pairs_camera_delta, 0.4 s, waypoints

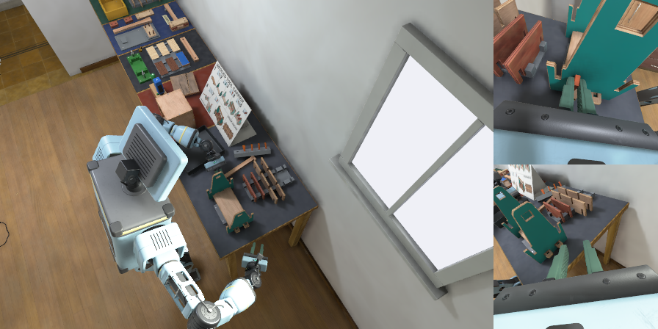R 53 387 1613, 18 -53 83, 98 17 -10, 27. L -135 85 1901, 41 91 6, -88 42 -23, 8. Base. Camera 1791, 0 -48 -87

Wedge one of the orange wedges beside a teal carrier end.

R: position x=+0 y=+0 z=+0 | L: position x=+3 y=+4 z=+0 rotation rx=+2.2 ry=-1.2 rz=+0.0 grip=-8
